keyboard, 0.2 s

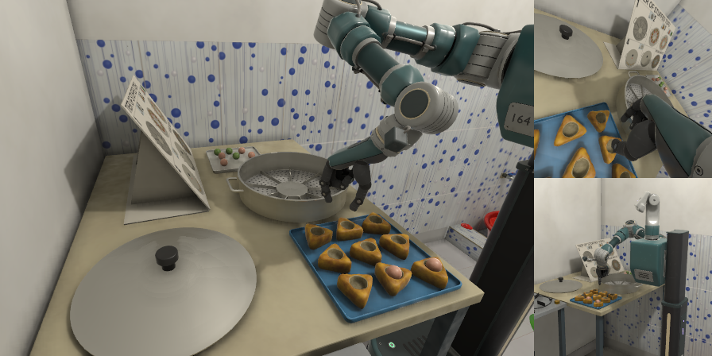R 156 296 501, 0 100 0, -84 0 55, 21, tips 15 22 124, 15 73 125, 6 43 73, -10 41 65, -21 39 59. Base. Camera 1194, 1 45 89, 100 -3 0

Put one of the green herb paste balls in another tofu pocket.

> a24 r5 w41 middle 0 0 1
